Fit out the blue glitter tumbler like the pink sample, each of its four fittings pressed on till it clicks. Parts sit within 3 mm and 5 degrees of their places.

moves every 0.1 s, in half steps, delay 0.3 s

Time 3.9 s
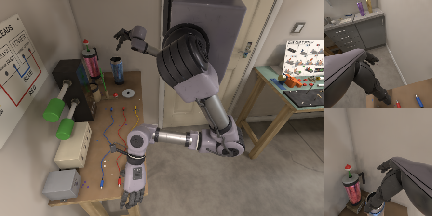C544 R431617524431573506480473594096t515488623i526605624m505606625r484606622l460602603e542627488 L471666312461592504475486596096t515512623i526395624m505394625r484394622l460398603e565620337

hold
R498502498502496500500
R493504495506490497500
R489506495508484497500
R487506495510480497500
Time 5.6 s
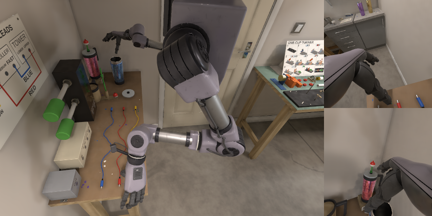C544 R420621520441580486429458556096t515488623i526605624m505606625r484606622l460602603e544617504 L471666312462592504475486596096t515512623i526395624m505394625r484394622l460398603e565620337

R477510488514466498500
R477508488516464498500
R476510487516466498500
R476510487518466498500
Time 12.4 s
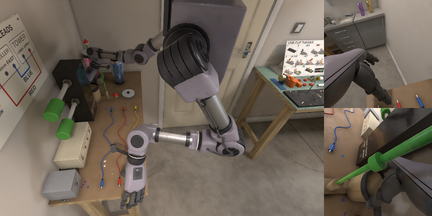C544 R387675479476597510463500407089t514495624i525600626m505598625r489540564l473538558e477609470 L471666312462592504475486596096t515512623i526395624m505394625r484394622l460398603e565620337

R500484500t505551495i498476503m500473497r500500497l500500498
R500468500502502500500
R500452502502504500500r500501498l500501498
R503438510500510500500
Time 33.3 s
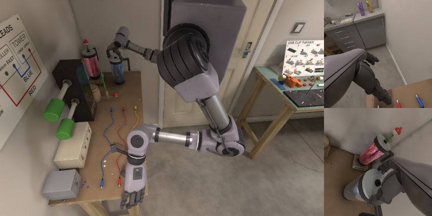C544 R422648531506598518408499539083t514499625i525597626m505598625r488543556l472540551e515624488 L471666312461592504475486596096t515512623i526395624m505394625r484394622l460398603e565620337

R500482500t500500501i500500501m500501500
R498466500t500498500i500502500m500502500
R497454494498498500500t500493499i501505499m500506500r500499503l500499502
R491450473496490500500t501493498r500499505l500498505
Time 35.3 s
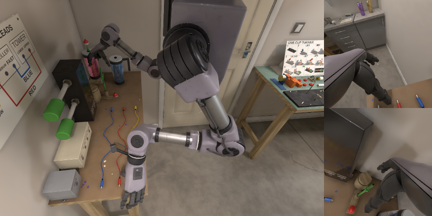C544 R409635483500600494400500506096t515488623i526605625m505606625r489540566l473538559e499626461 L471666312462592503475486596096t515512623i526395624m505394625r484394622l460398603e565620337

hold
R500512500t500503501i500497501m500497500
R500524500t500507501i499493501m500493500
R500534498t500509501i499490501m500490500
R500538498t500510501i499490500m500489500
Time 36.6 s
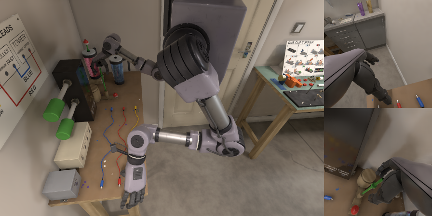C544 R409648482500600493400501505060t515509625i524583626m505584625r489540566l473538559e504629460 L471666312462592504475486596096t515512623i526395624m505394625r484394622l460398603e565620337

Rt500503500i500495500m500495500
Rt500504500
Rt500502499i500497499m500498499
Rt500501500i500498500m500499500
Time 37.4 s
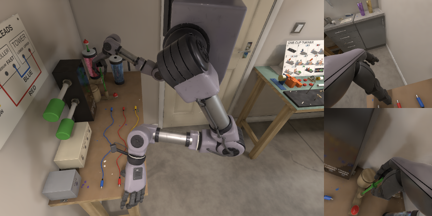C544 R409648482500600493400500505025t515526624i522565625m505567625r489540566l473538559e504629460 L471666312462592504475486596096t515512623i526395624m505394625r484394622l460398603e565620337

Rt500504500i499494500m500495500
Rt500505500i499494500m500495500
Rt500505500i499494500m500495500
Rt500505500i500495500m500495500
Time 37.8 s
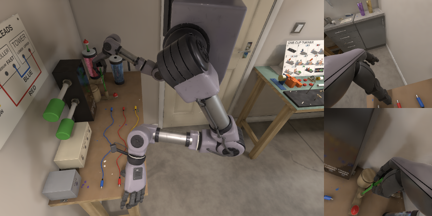C544 R409648482500600493400500505014t515531624i522559626m505561625r489540566l473538559e504629460 L471666312462592504475486596096t515512623i526395624m505394625r484394622l460398603e565620337

Rt500505500m500495500
Rt500502499m500497499
Rt501508497i500495498m500497498r500500499
Rt501514494i499492496m500494496r500500497l500500497
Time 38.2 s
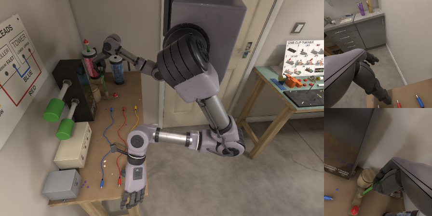C544 R409648482500600493400500505003t515536625i521553626m505555626r489540566l473538559e504629460 L471666312462592504475486596096t515512623i526395624m505394625r484394622l460398603e565620337

Rt502519493i499490496m500492496
Ri499492497m500492496r500500497
Rt502516494i500494498m500491495r500500497l500500498
R500492500i499492497m500490495l500500498
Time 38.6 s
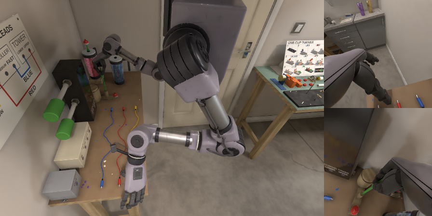C544 R409648482500600493400500505000t515539624i521549624m505554625r489540564l473538558e504629460 L471666312462592504475486596096t515512623i526395624m505394625r484394622l460398603e565620337

R500482498r500500497l500500498
R500464500r500501497l500501498
R500450500
R500432500r500501498l500501498
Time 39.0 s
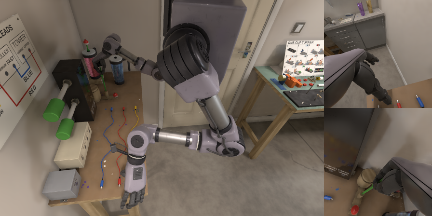C544 R409647482500600493400500505000t515540624i521549625m505554625r489540561l473538555e504629460 L471666312462592504475486596096t515512623i526395624m505394625r484394622l460398603e565620337

R500420502
R502408516500504502500
R505402532498508504500r500501499l500501499
R509406549496512504500
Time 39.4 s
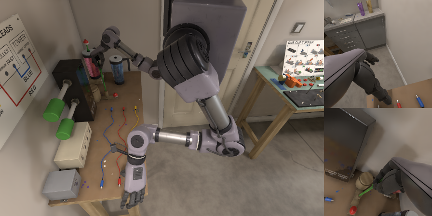C544 R409637482500600493400500505000t515540624i521548625m505554625r488541558l473539553e500627461 L471666312462592504475486596096t515512623i526395624m505394625r484394622l460398603e565620337

R513410561497512506500t502514495i499493497m500492496r500501499l500501499
R516418569495512509500t502512496i500494497r500501499
R518422576495512509500
R521430580497514506500
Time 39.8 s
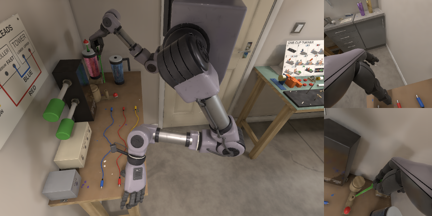C544 R411617488496600492401497510000t515540624i521548625m505554625r488542557l472540551e494622470 L471666312462592504475486596096t515512623i526395624m505394625r484394622l460398603e565620337

R521434584498516504500
R522442586502516502500
R524450592506516499500
R523468580508516497500t502514495
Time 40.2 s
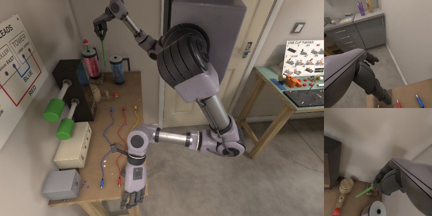C544 R415599506490599491403492521000t515539624i521548625m505554625r488543556l472540551e497614493 L471666312461592504475486596096t515512623i526395624m505394625r484394622l460398603e565620337

R522482568510516497500i499493497
R515498549508512497500t502515494m500491495
R512508537504510500500i499492497
R506510519m500490495
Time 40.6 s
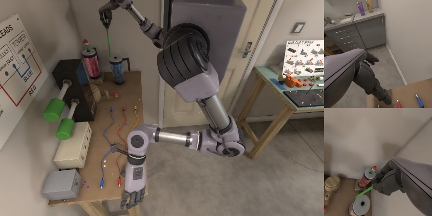C544 R420590522490599495405492531000t515539624i521549625m505554625r488543556l472540551e504603510 L471666312461592504475486596096t515512623i526395624m505394625r484394622l460398603e565620337

R505510510502504500500t502515494
R500508502t502516494
hold
hold
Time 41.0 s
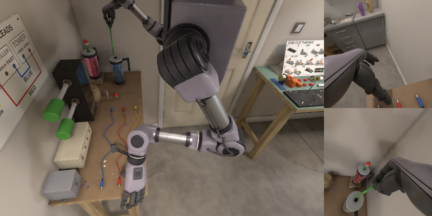C544 R422591531490600499408491538000t515540624i521548625m505554625r488543556l472540551e509601515 L471666312462592504475486596096t515512623i526395624m505394625r484394622l460398603e565620337

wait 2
R500504500502500498500
R498506498504500496500
R496508498503500494500
R498506500
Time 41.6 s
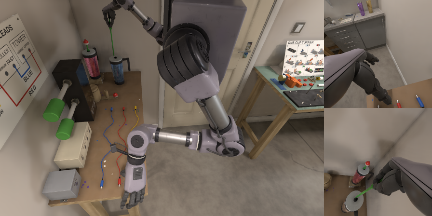C544 R422592531490600500408491539000t515540624i521548625m505554625r488543556l472540551e509601514 L471666312462592504475486596096t515512623i526395624m505394625r484394622l460398603e565620337

R500504500502500498500
R500502500502500498500
hold
hold
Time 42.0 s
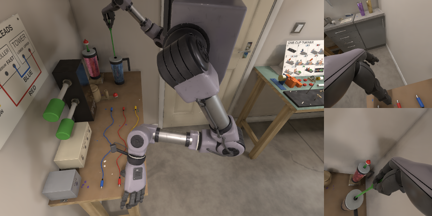C544 R422593531494600501408493538000t515540624i521548625m505554625r488543556l472540551e506603512 L471666312461592503475486596096t515512623i526395624m505394625r484394622l460398603e565620337

hold
R500502500
R500506500
R500510500
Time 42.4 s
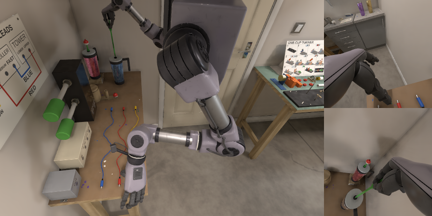C544 R422593531495600502408494538000t515540624i521548625m505554625r488543556l472540551e505603511 L471666312462592504475486596096t515512623i526395624m505394625r484394622l460398603e565620337

R502512500
R500512500
R500510500
R500510500
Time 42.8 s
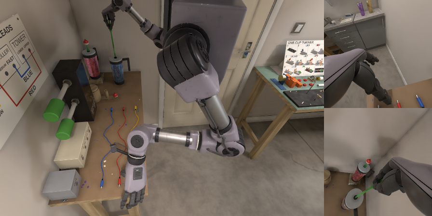C544 R422595531495600502408494538000t515540624i521548625m505554625r488543556l472540551e505604511 L471666312462592504475486596096t515512623i526395624m505394625r484394622l460398603e565620337

R500512500
R500512500
R500512500
R500510500
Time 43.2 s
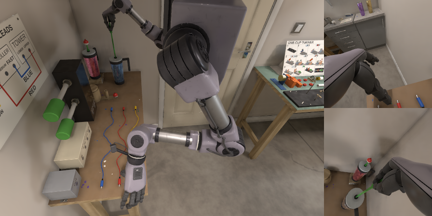C544 R422597531495600502408494538000t515540624i521548625m505554625r488543556l472540551e507605510 L471666312462592504475486596096t515512623i526395624m505394625r484394622l460398603e565620337

R500510500
R500508500
Rt503516494m500489494
hold
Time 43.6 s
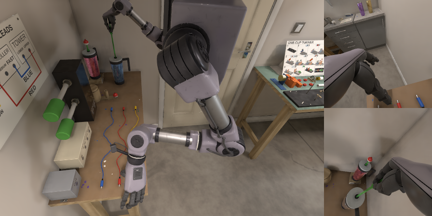C544 R422600531495600502408494538000t515540624i521548625m505554625r488543556l472540551e508606510 L471666312462592504475486596096t515512623i526395624m505394625r484394622l460398603e565620337

hold
R500514500
R500528500
R500542498
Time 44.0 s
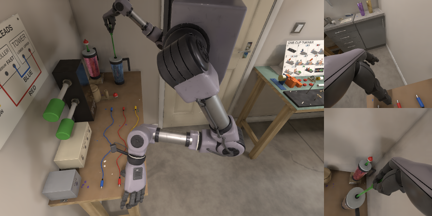C544 R422600531495600502408494538000t515540624i521548625m505554625r488543556l472540551e509606510 L471666312462592504475486596096t515512623i526395624m505394625r484394622l460398603e565620337

R500552498
R500566500
R500572500
R500578500
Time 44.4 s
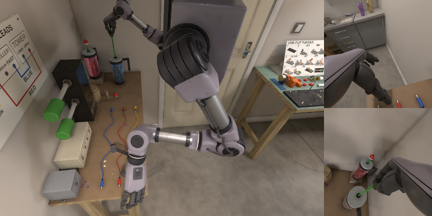C544 R422607531495600502408494538000t515540624i521548625m505554625r488543556l472540551e511608509 L471666312462592504475486596096t515512623i526395624m505394625r484394622l460398603e565620337

R502580500
R502574500
R500566500
R500554500
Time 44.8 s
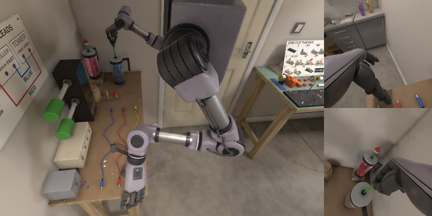C544 R422623531495600502408494538000t515540624i521549625m505554625r488543556l472540551e516614505 L471666312462592503475486596096t515512623i526395624m505394625r484394622l460398603e565620337

R500544500
R500532500
R500522500
R502518500
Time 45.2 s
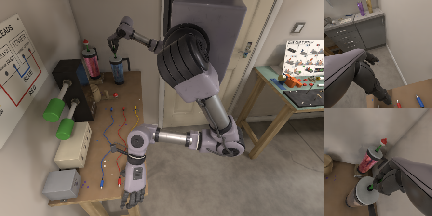C544 R422636531495600502408494538000t515540624i521548625m505554625r488543556l472540551e520618500 L471666312462592504475486596096t515512623i526395624m505394625r484394622l460398603e565620337

R502518498500500498500
R504520498
R506524495
R508526495498500496500
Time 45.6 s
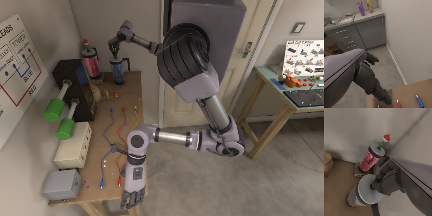C544 R422640531494600502408494538000t515540624i521549625m505554625r488543556l472540551e521620499 L471666312462592504475486596096t515512623i526395624m505394625r484394622l460398603e565620337

R508526495
Rt502517493m500491496
hold
R508518495
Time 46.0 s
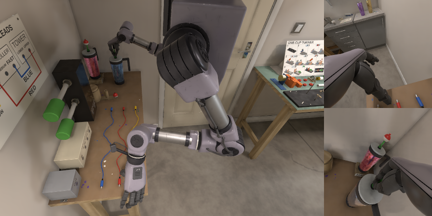C544 R422641531495600503408494538000t515540624i520548625m505553624r488543556l472540551e521620498 L471666312461592504475486596096t515512623i526395624m505394625r484394622l460398603e565620337

R506512497498500498500
R504506498
R502502498500500500500
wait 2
R502502500
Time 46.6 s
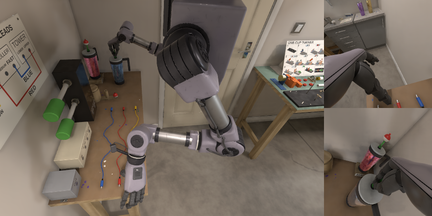C544 R422641531495600503408494538000t515540623i521549625m505554625r488543556l472540551e521620498 L471666312461592504475486596096t515512623i526395624m505394625r484394622l460398603e565621337

hold
Rt501512496i499493498m500493497
Rt500504499i500498499m500497499
Rt500499500i500500499m500501500
R502500498i500502500
Rt500500499i500505501
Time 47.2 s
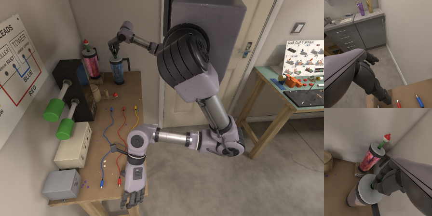C544 R422641531495600503408494538000t515540623i521549625m505554625r488543556l472540551e521620498 L471666312461592504475486596096t515512623i526395624m505394625r484394622l460398603e565620337

R500498500i500504501m500501500
R500496500t501499499i501506500m500503499
R500488500t501494500i501511500m500507499r500499503l500499502
R500480500t501490501i502519500m500511500r500499505l500499504
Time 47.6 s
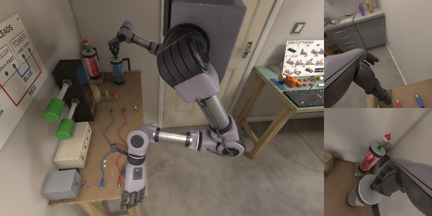C544 R422641531495600503408494538000t514537624i520548625m505556625r488543556l472540551e521620498 L471666312462592504475486596096t515512623i526395624m505394625r484394622l460398603e565620337

R500464502t500487501i502522498m500513500r500499505l500499504
R500450500498500500500t500487501i502516500m500511501r500499506l500499505
R499436494496502502500t500488500i501511500m500510500r500499505l500499504
R502436484490504505500t500488500i501508501m500509500r500499504l500499504
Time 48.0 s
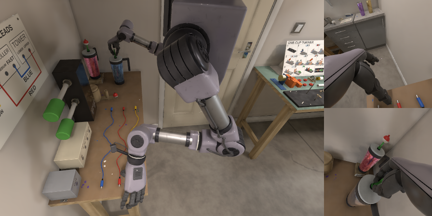C544 R422639531495600503408494538014t515532624i521558625m505563624r488542558l472539553e521620499 L471666312462592504475486596096t515512623i526395624m505394625r484394622l460398603e565620337

R509458457481504510500
R517488432474504517500t500496500r500499501
R521524419472502519500
R522552421472502519500
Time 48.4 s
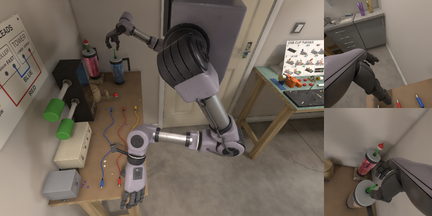C544 R422627529493600500408493540045t515517624i523577625m505577625r489541565l473538558e520616503 L471666312461592504475486596096t515512623i526395624m505394625r484394622l460398603e565620337

R519572432472504517500
R518582444469508513500
R519590454469510511500
R516594460471512511500
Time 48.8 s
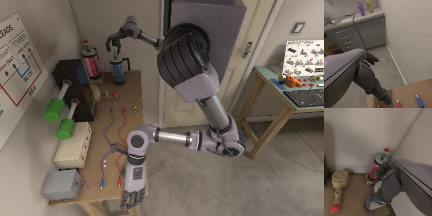C544 R425628515481597484410490543052t515513624i523580625m505580625r489540566l473538559e532619502 L471666312462592504475486596096t515512623i526395624m505394625r484394622l460398603e565620337

R514594466473514511500
R513598468473516511500
R511600475473516511500
R509602475473516509500
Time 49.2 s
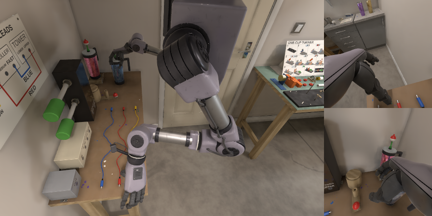C544 R429648501469588463415491552052t515513624i523580625m505580625r489540566l473538559e544625491 L471666312462592503475486596096t515512623i526395624m505394625r484394622l460398603e565620337

R506590479479514508500
R502578484483510508500
R501558488489508505500
R497542492490506503500
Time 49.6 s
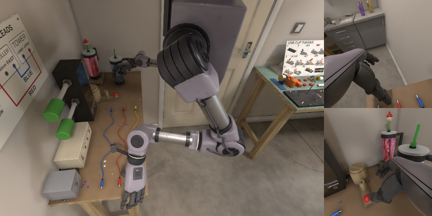C544 R430666495459578452421496561052t515513624i523580625m505580625r489540566l473538559e549630479 L471666312462592503475486596096t515512623i526395624m505394625r484394622l460398603e565620337

R495528492494504503500
R495516494496502502500
hold
R500502500
